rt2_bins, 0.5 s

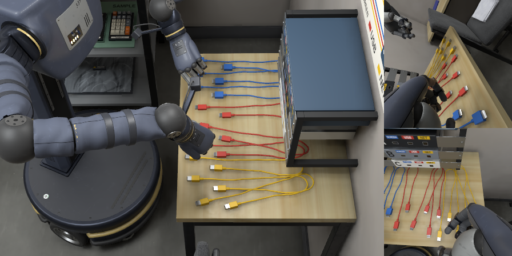R 517 -133 176, -49 38 -78, 87 13 -48, 13, tips 15 27 125, 15 66 125, 6 44 74, -10 40 66, -21 39 59. L 414 105 74, 39 22 -90, -55 83 -3, 19, tips 16 -23 106, 17 -70 107, 6 -44 74, -10 -40 66, -22 -39 60. Camera 886 -827 1394, -26 49 -84, 90 43 -3

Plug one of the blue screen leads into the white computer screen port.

0 128 128 128 128 128 128 221 128 128 128 128 128 128 128 128 128 128 128 128 128 128 128 123 138 108 140 122 101 205 128 128 128 128 128 128 128 128 128 128 128 128 128 128 128
